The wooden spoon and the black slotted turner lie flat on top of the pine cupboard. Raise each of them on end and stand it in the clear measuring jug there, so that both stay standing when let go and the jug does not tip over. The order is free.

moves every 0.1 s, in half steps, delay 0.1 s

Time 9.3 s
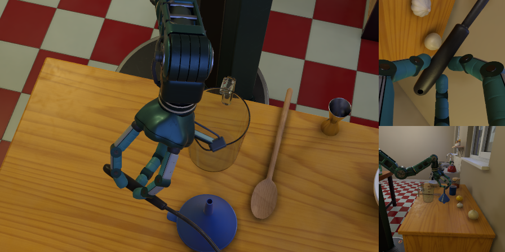C563 R481733339455560434469420449024t500475652i515509650m484509650e495709429

R503494497501496502500i497488496m503488497
Ri497488496m503488496
Ri497488496m504488496
R499498498500498500500i497488496m504488496
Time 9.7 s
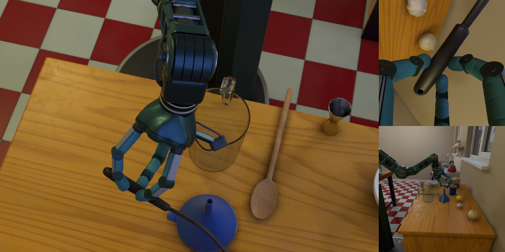C563 R482732338456559433473419447024t500475652i515509650m484509650e495708428

R501490491500492506500i497488496m503488497
R503480484502484512500i497488496m503488497
R509470476504476518500i497488496m503488497
R510462473505472522500i497488496m504488496
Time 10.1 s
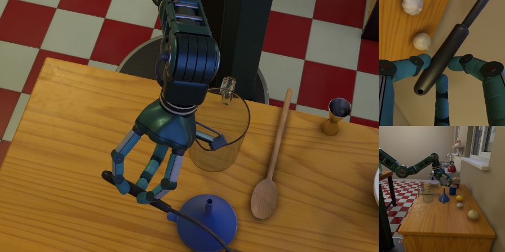C563 R482729335458557430482419445024t500475652i515509650m484509650e496707427

R512460473506470523500i497488496m504488496
R512458473506468525500i497488496m504488496
R513456475506468525500i497488496m503488496
R514454479506470523500i497488496m503488496
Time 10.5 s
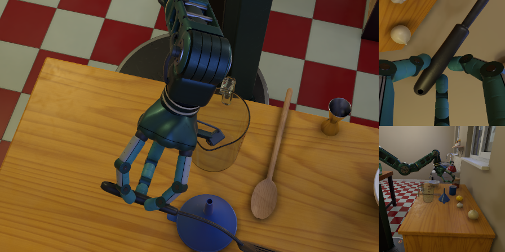C563 R485721329464553423510421440024t500475652i515509650m484509650e498703423

R515452480506470523500i497488496m503488496
R515452482506470525500i497488496m503488497
R516450484506470525500i497488496m503488497
R517448488506472525500i497488496m503488497
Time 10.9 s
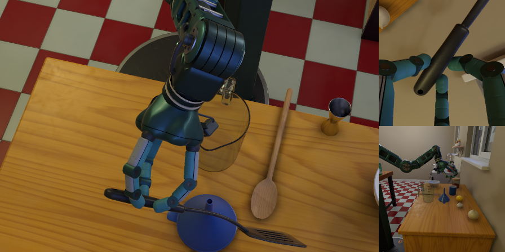C563 R488711325472551419537427442024t500475652i515509650m484509650e500698420

R518446492508472525500i497488496m504488496
R519444494509472527500i497488496m504488496
R520444498509472527500i497488496m504488496
R524444503509472527500i497488496m503488496
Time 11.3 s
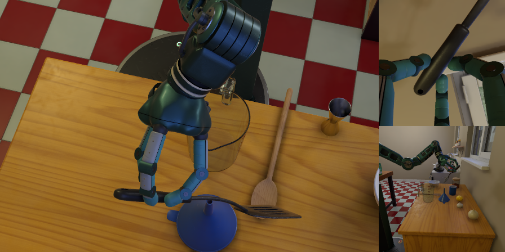C563 R492700323480552417561440448024t500475652i515509650m484509650e503694418

R524448509509474527500i497488496m503488496
R526448515509474529500i497488496m503488496
R528452522509474529500i497488496m503488497
R531456530509476529500i497488496m503488497
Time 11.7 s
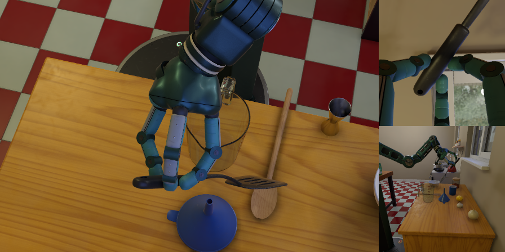C563 R498689325485554417580458458024t500475652i515509650m484509650e507691417

R534466539510476530500i497488496m503488497
R537474549508476531500i497488496m504488496
R543486562508478531500i497488496m504488496
R545494567506480532500i497488496m503488496
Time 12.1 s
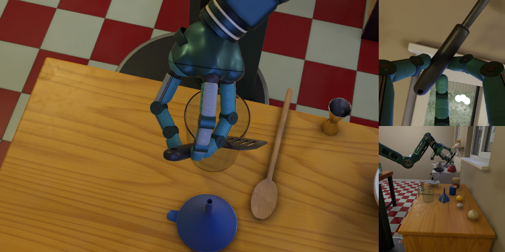C563 R505682334488556418594479472024t500475652i515509650m484509650e512692419

R541506567506482530500i497488496m503488497
R534514560502486527500i497488496m503488497
R526516548501490521500i497488496m503488497
R519514534501494515500i497488496m504488496
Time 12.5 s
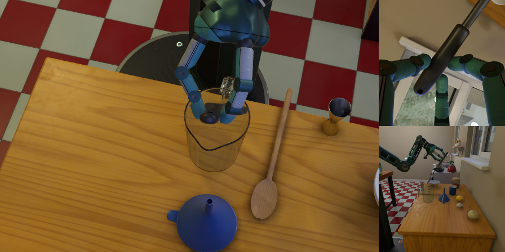C563 R513684348486555418599499483024t500475652i515509650m484509650e518701429

R510508518i497488496m504488496
R502502506501498502500i497488496m504488496
Ri497488496m503488496
Ri497488496m503488496
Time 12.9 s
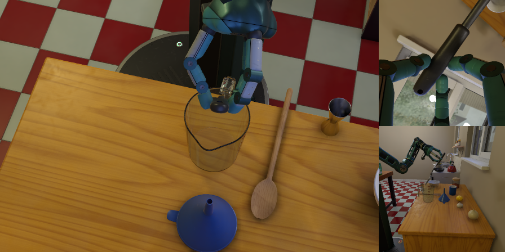C563 R515685351485555418599504485024t500475652i515509650m484509650e520705433

R500504500i497488496m503488496
R498520501i497488496m503488497
R498540501499498503500i497488496m503488497
R496558501i497488496m503488497
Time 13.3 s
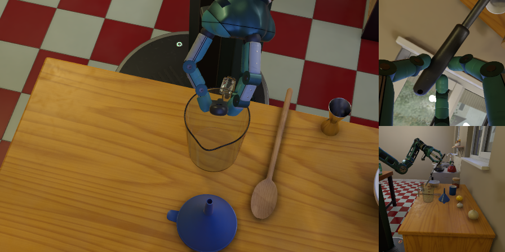C563 R515688351486555418599504485024t500475652i515509650m484509650e519706434

R497572503499498503500i497488496m504488496
R497580503i497488496m504488496
R499582503i497488496m503488496
R501580502i497488496m503488496
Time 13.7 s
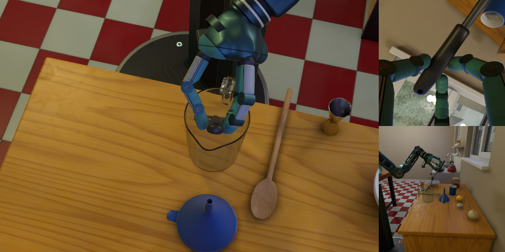C563 R514703351486554417599506487024t500475652i515509650m484509650e515714441

R501576502i497488496m503488497
R501568502i497487496m503488497
R501556502i497487496m503488497
R501542502i497488496m503488496
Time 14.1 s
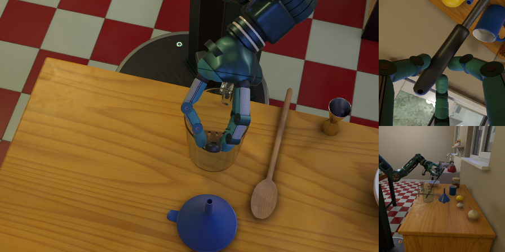C563 R514718351486554417599506487024t500475652i515509650m484509650e512719447

R501532502i497488496m503488496
R501522502i497488496m503488496
R501514502i497487496m503488497
Ri497487496m503488497
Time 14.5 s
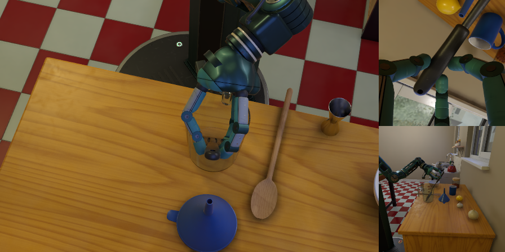C563 R514725352486554417599506487024t500475652i515509650m484509650e510721450

Ri497488496m503488497
Ri497488496m504488496
Ri497488496m504487496
Rt500515493i498491497m503491497
R498500501t500505498i499497499m501497499
R499500498t500499500i501500500m499500500
Rt500499500i501501500m499501500
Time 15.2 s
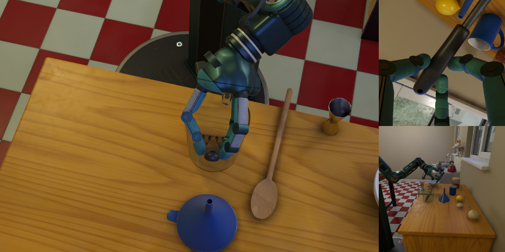C563 R514725352486554417599506487025t500474652i515509650m484509650e510721450

R500500500t500499500i502501500m498501500
Rt500499499i503501500m497502500
Rt500495500i508504501m492504501
Rt500491500i514508502m489507502
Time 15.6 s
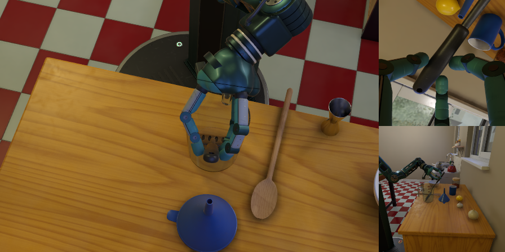C563 R514725351486554417599506487029t500471652i517510650m482510650e510721450

Rt500493501i511507502m490506502
Rt500498500m493504501
Ri503502501m496502501
Rt500501500
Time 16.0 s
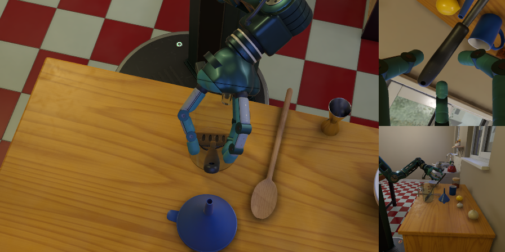C563 R514725352486554417599506487053t500464652i530517652m470517652e510721450

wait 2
R502482518
R505464536499500498500
R509452552498502494500
R509452554497504490500t500503500i497498500m503498500
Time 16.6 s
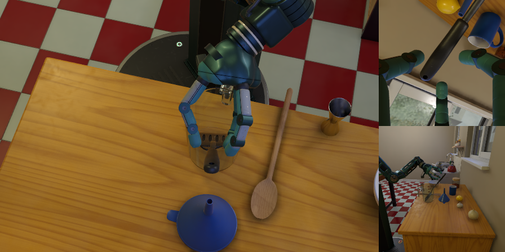C563 R515722355486554417599505487054t500464652i530518653m470518653e510722451

R511468539493506479500t500505500i495497500m505497500
R514488517490510470500t500505500
R525506505489512466500t500505500i495497500m505497500
R537512498488512464500t500505500i496498500m504498500
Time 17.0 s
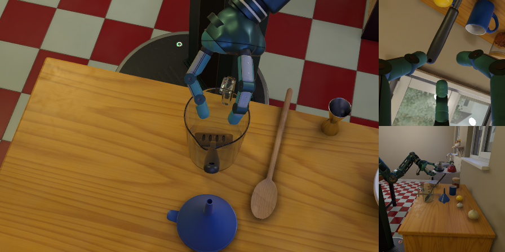C563 R517715363490552415598491482045t500469652i526515653m474515653e511723453

R545520496488510464500t500502499i497498499m503498499
R549522495488510464500t500507497i490494496m510494496
R550528492491512465500t500502499i497498499m503498499
R549530488495514464500t500506499i493496498m507496498
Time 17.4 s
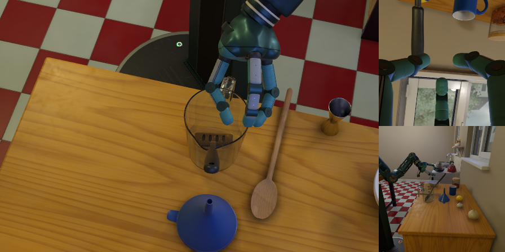C563 R526718362495546411590464477033t500474651i521512651m479512651e513722454

R543532484496516463500t500509497i490494495m510494495
R538532481498516463500t500497501i503501501m497501501
R534532481499518465500t500494502i508504503m492504503
R529530480501518466500t500493503
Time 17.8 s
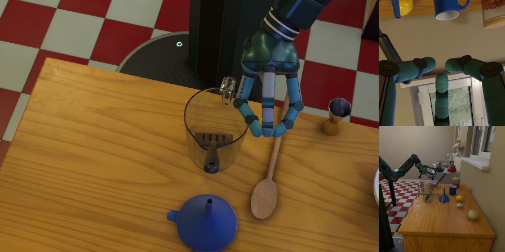C563 R535725359497544410575442469016t500481649i513507648m487507648e516721452

R526528483502520468500
R522526484504522467500
R520528485505524469500
R517526486505524469500
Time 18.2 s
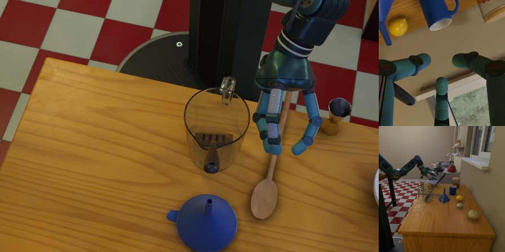C563 R541730356495546411557428460034t500474652i522513652m478513652e518718448

R514524491507524470500
R513520494507526470500
R513520496506526473500
R514518498506528473500
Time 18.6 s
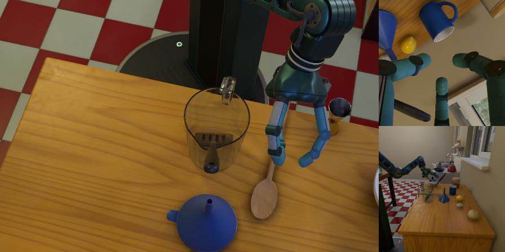C563 R544737354489552415528420447035t500474652i522513652m478513652e520714444

R512518498506528473500
R510514499506528475500
R509514501508524479500
R507510502505520482500
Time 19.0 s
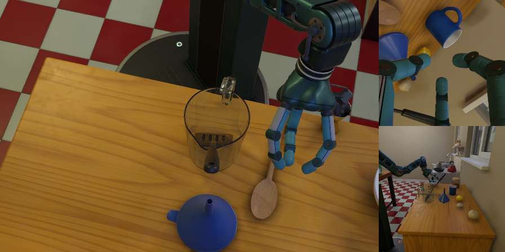C563 R547741353482558421501419441035t500474652i522513652m478513652e521711441

R503506501503512489500
hold
hold
R503504501503506495500
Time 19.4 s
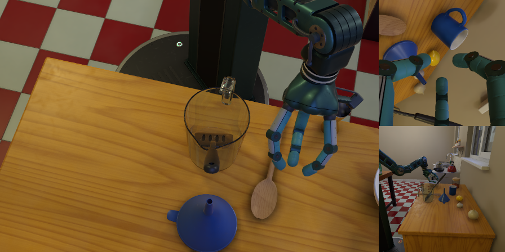C563 R548742354480562424488421439035t500474652i522513652m478513652e521710440

R505508503503516489500
R507510502505524482500
R509510503505530477500
R508512504505532477500
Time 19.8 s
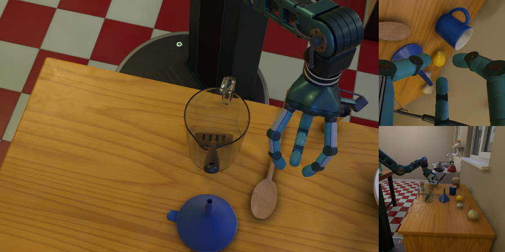C563 R548744354477565427477424439035t500474652i522513652m478513652e522709439

R508514506505532477500
R506514506505532477500
R506512506506532479500
R506514506508532479500
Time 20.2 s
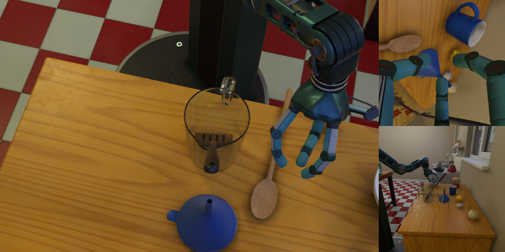C563 R550747355472572436451432445035t500474652i522513652m478513652e522707437

R506514506508532479500
R502516508508532479500
R501516508508532479500
R499518509508532480500
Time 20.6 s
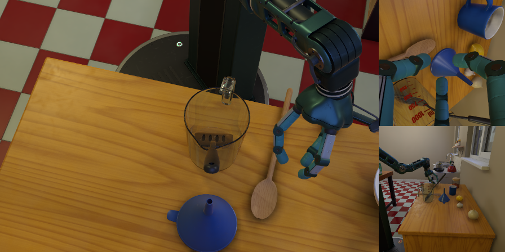C563 R551750357470579447430444456035t500474652i522513652m478513652e522706435

R497518509508532480500
R495516510510532480500
R493518511510532480500
R491520511511532482500
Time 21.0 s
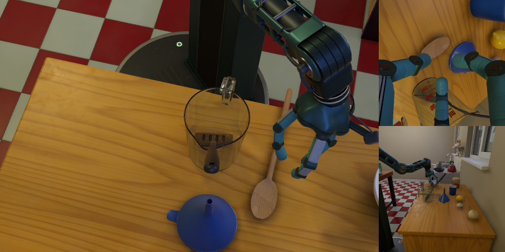C563 R550754359471587460414458471035t500474652i522513652m478513652e520706434

R489522512513532481500
R487522513514532479500
R487524513514530479500
R485526511515530480500
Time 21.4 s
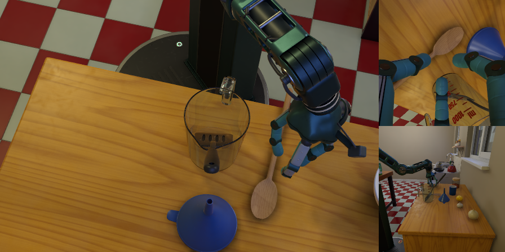C563 R549758362476594475404473490035t500474652i522513652m478513652e516707434

R485528511515530480500
R483530512514528479500
R483532512514528479500
R482530510513526481500
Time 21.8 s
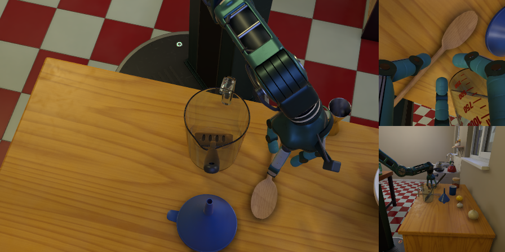C563 R546764365486598489401487508035t500474652i522513652m478513652e511710434

R484528509511522484500
R488522508508516487500
R489516506505512490500
R495510504502506493500
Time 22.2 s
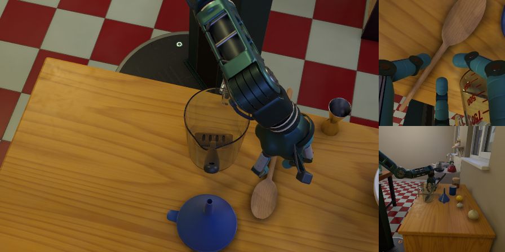C563 R543770367497600499403498524035t500474652i522513652m478513652e506712435

hold
R500500500500500500500
hold
R500502500
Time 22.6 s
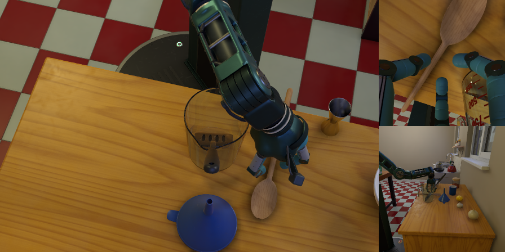C563 R542771368500600500404500526035t500474652i522513652m478513652e505713435

R502514499
R504528501
R504536501
R500532500
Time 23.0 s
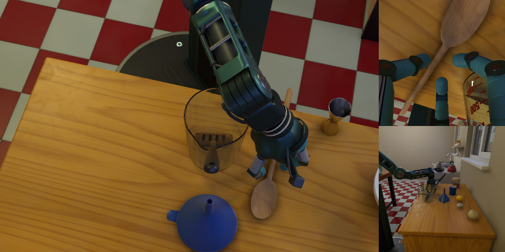C563 R543774368500600500404500526035t500474652i522513652m478513652e506712435

R500526500
R498518501
R501510502
hold
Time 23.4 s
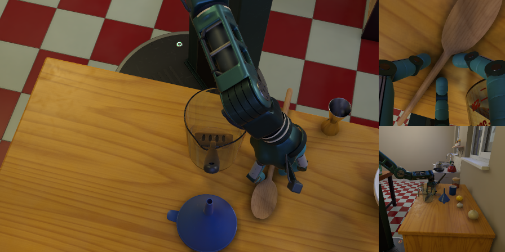C563 R543780368500600500404500526035t500474652i522513652m478513652e506712434

hold
Rt500502500i498499500m502499500
Rt500508500i493496500m507496500
R498502501t500512500i490494500m510494500
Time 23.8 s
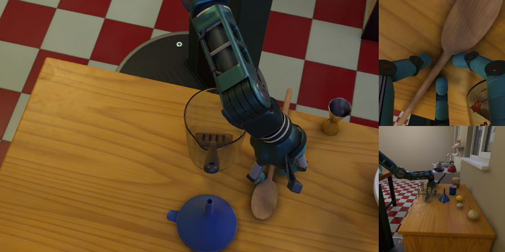C563 R543780368500600500404500526034t500474652i522513652m478513652e506712434

Rt500511500i490494500m510494500
Rt500510495i487492493m513492493
Rt500519489i476486483m524486483
Rt500524485i473484478m527484478
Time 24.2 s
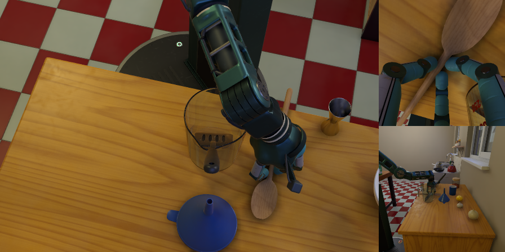C563 R543780368500600500404500526010t500484652i510506650m490506650e506712434

R500502500t500525484
Rt500527483i476486480m524486479
Ri476486479
R500500500
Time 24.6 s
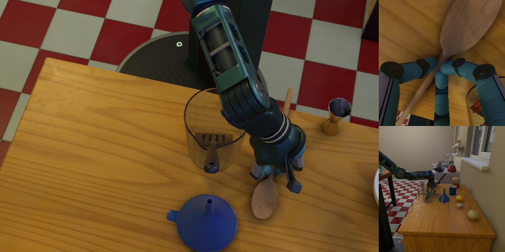C563 R543780368500600500404500526004t500484651i506504648m494504648e506712434

R500494500
R500484500
R500472500
R500464500
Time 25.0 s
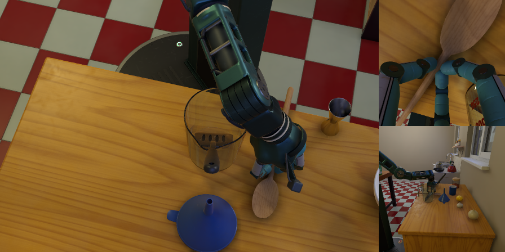C563 R543778368500600500404500526004t500484651i506504648m494504648e506712435

R500456500
R500454500
R500470500
R500488500
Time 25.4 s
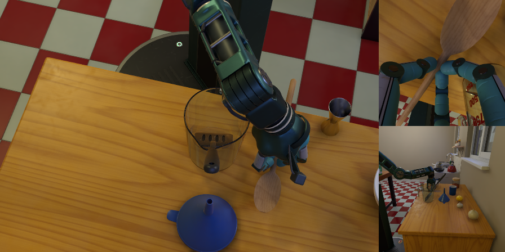C563 R543770368500600500404500526004t500484651i506504648m494504648e505713435

hold
hold
R502486499494500506500
R506472500487500513500
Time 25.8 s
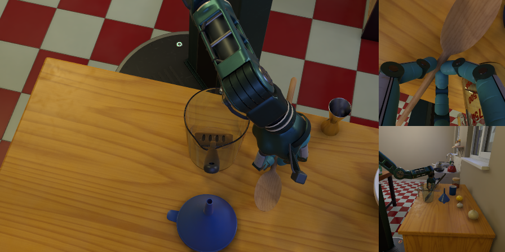C563 R543769368500600500404500526004t500484651i506504648m494504648e506713435

R509458501480498517500
R509450501475498521500
R506442500472496524500
R504438499472496524500
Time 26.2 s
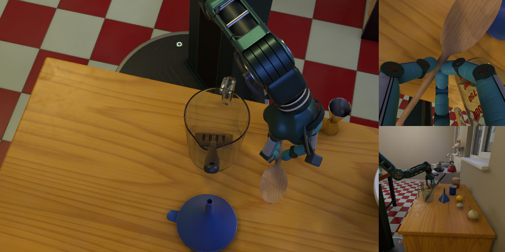C563 R544760367487598484404491526004t500484651i506504648m494504648e508715440

R497432499471496522500
R492426496471494522500
R485414494471494522500
R481406494473494519500
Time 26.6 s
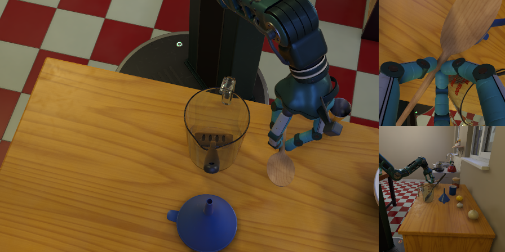C563 R543745366473589464405482525004t500484651i506504648m494504648e512717444

R473402494475494519500
R468402493478492516500
R464402493482492514500
R460402494483494514500
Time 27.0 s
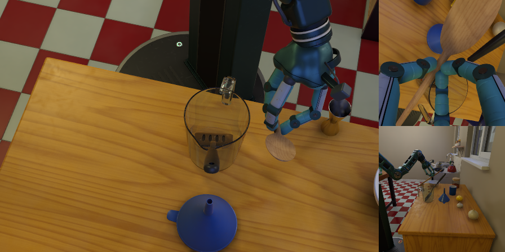C563 R537724364466577447406475524004t500484651i506504648m494504648e514716444

R456404495480494515500
R454412496476494516500
R454434496471494516500
R457456497471494516500
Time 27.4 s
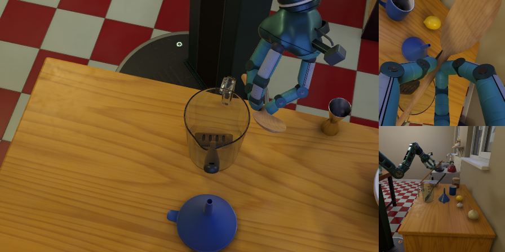C563 R528705363461564434408469524004t500484651i506504648m494504648e515714441

R465480501473494515500
R473494502475496513500
R484502501480498509500
R490504501485498507500
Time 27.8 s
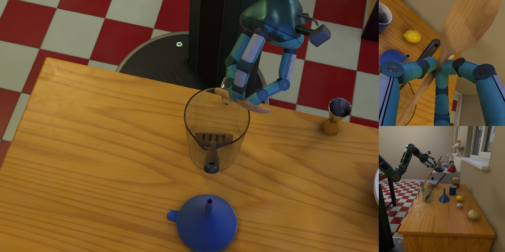C563 R521700362459547422410466527004t500484651i506504648m494504648e511719447

hold
hold
hold
R501520502
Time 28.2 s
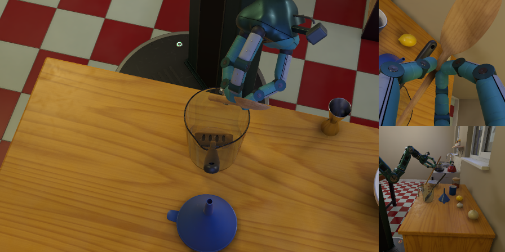C563 R520701362458542419411465528004t500484651i506504648m494504648e509722450

R500542506
R499564509
R499574509
R499580509
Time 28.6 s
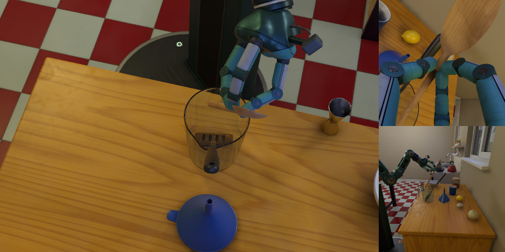C563 R520710363458542420411465528004t500484651i506504648m494504648e506725455

R500582506
R499582504
R497580505
R498570507
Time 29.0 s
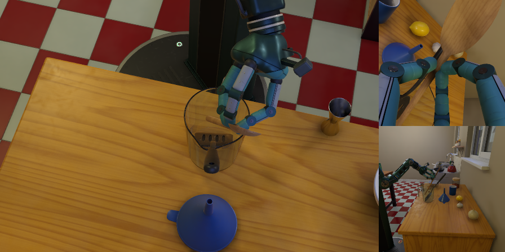C563 R520727364458542420411465528004t500484651i506504648m494504648e501729465

R497556509
R499542509
R498532507
R499522504
